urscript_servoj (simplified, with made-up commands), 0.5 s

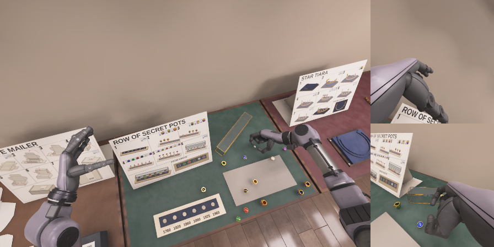R joints 0 46 77 93 -63 -29, 422 -439 97, -15 52 -84, 96 28 0, 11, tips 16 28 109, 23 65 110, 5 44 75, -11 40 66, -27 37 60. L joints -10 15 135 49 -34 46, 482 170 407, 42 -90 -13, -88 -38 -28, 96, tips 15 12 123, 26 -105 124, 5 -106 125, -16 -106 122, -40 -102 103. Torso joints 581. Base. Head -17 60. Camera 223 -19 877, 47 -15 -87, -30 -96 0
right: servoj([0.0059, 0.8012, 1.3515, 1.6206, -1.0957, -0.5076])
right: rq_move(225)
right: set_thumb([0.016, 0.028, 0.109])
right: set_index([0.023, 0.065, 0.110])
right: set_middle([0.005, 0.044, 0.075])
right: set_ring([-0.011, 0.040, 0.066])
right: set_little([-0.027, 0.037, 0.060])
left: servoj([-0.1740, 0.2536, 2.3573, 0.8560, -0.5884, 0.8049])
left: rq_move(0)
left: set_thumb([0.015, 0.012, 0.123])
left: set_index([0.026, -0.105, 0.124])
left: set_middle([0.005, -0.106, 0.125])
left: set_ring([-0.016, -0.106, 0.122])
left: set_little([-0.040, -0.102, 0.103])
set_torso([0.581])
set_base([0.000, 0.000, 0.0000])
set_head([-0.3003, 1.0505])

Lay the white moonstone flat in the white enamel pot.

right: servoj([0.0043, 0.7972, 1.3554, 1.6184, -1.0941, -0.5048])
right: rq_move(224)
right: set_ring([-0.011, 0.040, 0.067])
left: servoj([-0.1751, 0.2641, 2.3570, 0.8557, -0.5820, 0.8119])
set_base([0.000, -0.074, -0.0001])
